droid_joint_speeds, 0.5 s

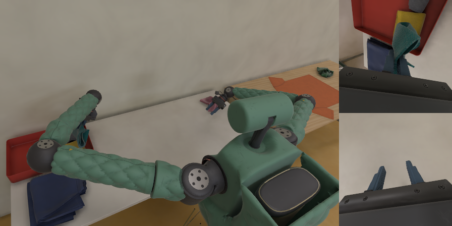R joints 77 72 -95 100 133 -58 -83, 711 -388 916, 0 74 -67, 100 0 0, 50. L joints 108 60 -117 99 74 -96 37, 785 539 1043, 0 49 -87, -1 -87 -49, 9. Torso joints 703. Base. Camera -257 600 1990, 64 -41 -65, -48 -88 9

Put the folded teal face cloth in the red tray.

[-0.01, 0.00, 0.00, -0.01, 0.00, 0.01, -0.01, 0.54, -0.04, 0.12, -0.01, -0.22, -0.12, 0.13, -0.28, 0.95, 0.007, 0.000, 0.000, 0.000]
